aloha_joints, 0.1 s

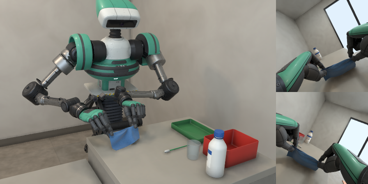R joints -1 49 -3 117 50 -19 9, 545 -238 909, 56 36 -74, 75 15 64, 0, tips 15 37 125, 17 51 126, 6 44 68, -10 41 61, -21 40 54. L joints 53 7 -79 98 -31 -85 91, 526 -120 911, 65 -12 -75, -76 -15 -64, 0, tips 16 -36 125, 17 -51 126, 6 -44 68, -10 -41 60, -22 -40 54. Torso joints 239. Camera 1382 -574 1336, -84 46 -28, 47 88 2
[0.922, 0.113, -1.374, 1.715, -0.532, -1.487, 1.585, 0.00, 0.016, -0.036, 0.125, 0.017, -0.051, 0.126, 0.006, -0.044, 0.068, -0.010, -0.041, 0.060, -0.022, -0.040, 0.054, -0.011, 0.855, -0.056, 2.036, 0.881, -0.336, 0.155, 0.00, 0.015, 0.037, 0.125, 0.017, 0.051, 0.126, 0.006, 0.044, 0.068, -0.010, 0.041, 0.061, -0.021, 0.040, 0.054, 0.239]

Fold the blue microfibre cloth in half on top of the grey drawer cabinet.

[0.896, 0.110, -1.415, 1.729, -0.565, -1.519, 1.614, 0.01, 0.016, -0.043, 0.123, 0.018, -0.045, 0.123, 0.006, -0.044, 0.067, -0.010, -0.041, 0.059, -0.021, -0.040, 0.054, -0.116, 0.873, -0.016, 2.067, 0.886, -0.282, 0.145, 0.00, 0.016, 0.045, 0.123, 0.018, 0.044, 0.123, 0.006, 0.044, 0.067, -0.011, 0.041, 0.061, -0.021, 0.040, 0.054, 0.238]
